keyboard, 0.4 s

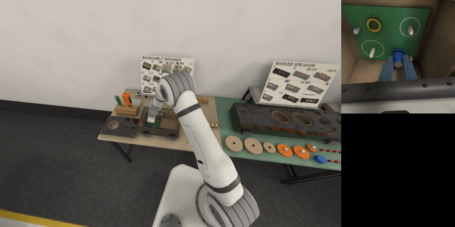R -172 742 496, -36 93 1, 0 1 -100, 19. Base. Head 21 51. Camera 806, 0 78 62, 100 0 0

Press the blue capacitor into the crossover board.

> f15 x19
